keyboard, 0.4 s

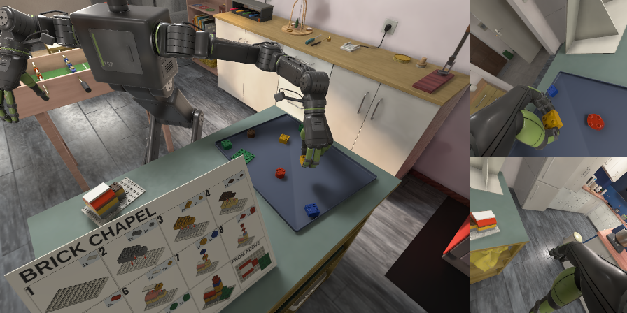R -593 400 628, 0 100 0, -22 0 -98, 96, tips 15 -12 123, 21 106 124, 4 106 125, -13 107 122, -28 104 102. L 222 528 553, 1 100 -1, -8 1 100, 27, tips 15 -26 124, 24 -68 125, 6 -68 125, -10 -43 56, -22 -42 51. Base. Camera 626, 1 69 73, 100 -1 0

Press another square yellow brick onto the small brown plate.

L> a73 r3 s9 e17 x15
